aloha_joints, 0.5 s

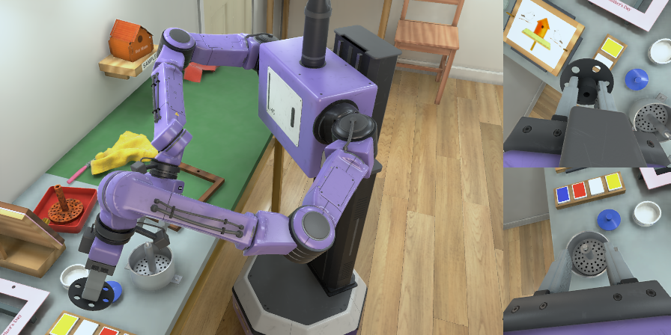R joints 106 1 73 82 67 50 33, 551 186 131, 46 47 -75, 72 -70 0, 50. L joints 76 43 126 75 22 108 145, 685 337 180, 45 8 -89, -32 -92 -24, 29. Torso joints 672. Base. Camera 621 914 877, -31 -71 -63, -92 40 1
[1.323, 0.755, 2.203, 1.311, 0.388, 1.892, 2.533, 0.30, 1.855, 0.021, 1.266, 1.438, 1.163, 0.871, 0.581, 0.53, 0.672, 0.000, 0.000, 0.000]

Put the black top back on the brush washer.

[1.397, 0.704, 2.091, 1.433, 0.391, 2.311, 2.779, 0.00, 2.068, 0.352, 1.277, 1.884, 1.203, 1.060, 0.660, 0.53, 0.672, 0.000, 0.000, 0.000]
